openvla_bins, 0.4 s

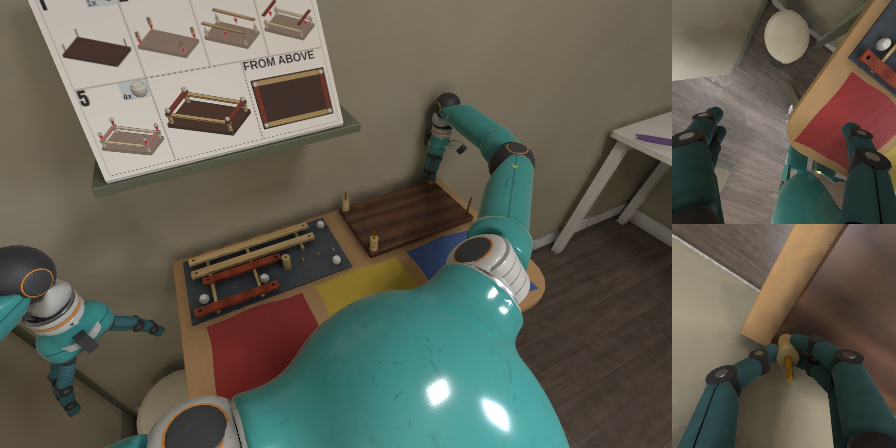R 320 -165 1119, 2 73 69, -51 60 -62, 10, tips 0 -13 145, 12 14 146, -12 14 146. L -360 228 550, 3 72 70, 60 -57 56, 126, tips 0 75 145, 12 -74 147, -12 -74 147. Base. Camera 719, -3 -72 -69

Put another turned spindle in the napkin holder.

128 128 128 128 128 128 38 128 122 129 128 134 129 128 134 129 128 128 128 128 128 128 255 128 128 128 128 128 128 128 128 128 128 128 128
